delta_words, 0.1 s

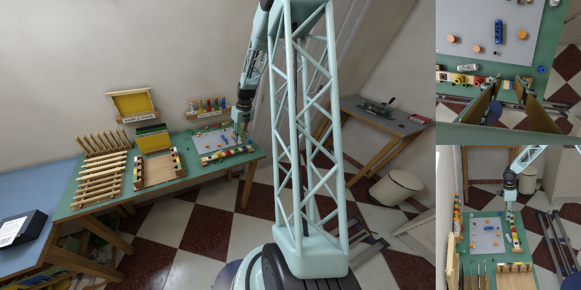R 147 627 775, -1 100 -1, 93 1 37, 39. Camera 710, 0 66 75, 100 0 0

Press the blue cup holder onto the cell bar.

R right 46 down 5 away 37 tipaway 1 tipright 1 open 1
